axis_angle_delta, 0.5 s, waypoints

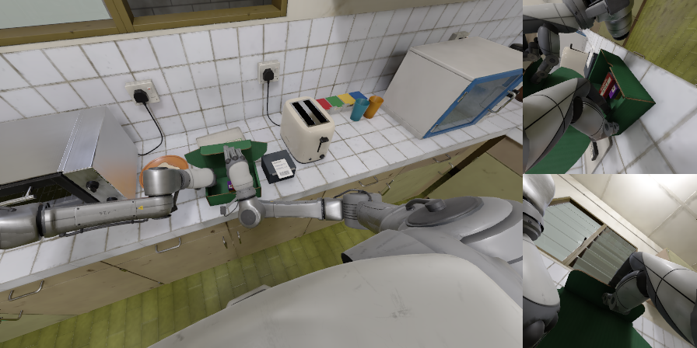R 593 -101 217, 100 -4 -4, 4 -1 100, 0, tips 17 43 132, 18 60 135, 7 48 68, -12 46 60. L 601 -2 61, 50 -5 -86, 11 99 0, 2, tips 16 -36 134, 19 -59 136, 7 -49 67, -12 -47 60. Base. Head -23 53. Camera 122 -29 694, 55 -24 -80, -39 -92 0

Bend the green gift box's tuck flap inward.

right position: 0.9 -0.2 1.8; rotation: 0.20 0.98 0.04 13.2; gripper: 1.1; thumb: -0.2 -1.2 0.1; index: -0.1 1.2 0.0; middle: 0.0 -0.1 0.5; ring: 0.0 -0.2 0.5
left position: 0.0 0.0 -0.1; rotation: 0.05 0.10 -0.99 3.5; gripper: 1.5; thumb: -0.1 0.8 -0.1; index: -0.2 -1.3 -0.1; middle: 0.0 0.1 0.5; ring: 0.1 0.2 0.6
base: 0.0 0.0 0.0
head: 0.1 0.0
